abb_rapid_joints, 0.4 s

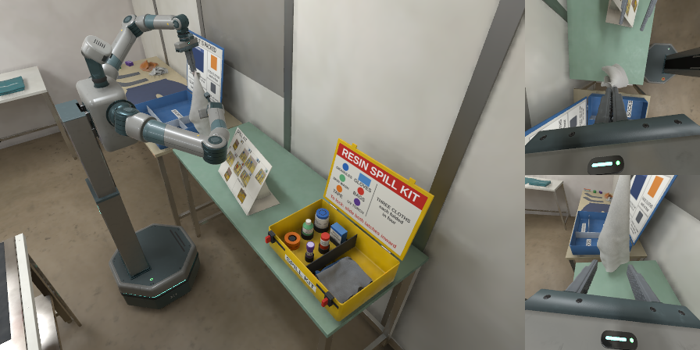R joints 74 60 -79 127 -83 36 -17, 529 -89 1183, 20 82 -53, 97 -24 0, 70. L joints 125 33 -100 98 -61 88 -15, 580 130 1366, 7 -10 -99, -98 -19 -5, 3. Torso joints 854. Base. Camera -177 -1665 2094, 43 65 -63, 81 -58 -4
T_ROB_R: MoveAbsJ [74.2,60.0,-78.7,126.8,-83.1,36.0,-17.3], vmax, fine, tool0;
T_ROB_R: g_MoveTo 70.1;
T_ROB_L: MoveAbsJ [124.7,32.7,-100.4,97.9,-61.3,87.9,-15.3], vmax, fine, tool0;
T_ROB_L: g_MoveTo 3.0;
Set_torso [854.5];
Set_base [0.0,0.0,0.0];

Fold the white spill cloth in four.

T_ROB_R: MoveAbsJ [74.1,60.0,-78.7,126.8,-83.2,35.9,-17.4], vmax, fine, tool0;
T_ROB_L: MoveAbsJ [122.9,32.4,-98.0,97.4,-62.0,90.5,-34.2], vmax, fine, tool0;
T_ROB_L: g_MoveTo 5.8;
Set_torso [855.4];
Set_base [0.0,0.1,0.0];
